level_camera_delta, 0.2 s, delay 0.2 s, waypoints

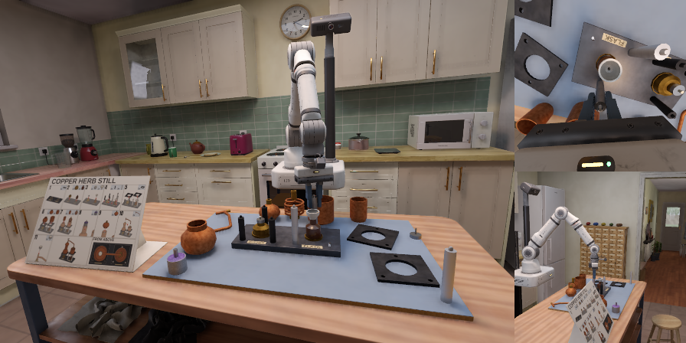R 163 278 789, 0 100 0, -99 0 -11, 19. Base. Camera 402, -1 20 98, 100 7 0

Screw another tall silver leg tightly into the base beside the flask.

R500499501500487500507 B500500500
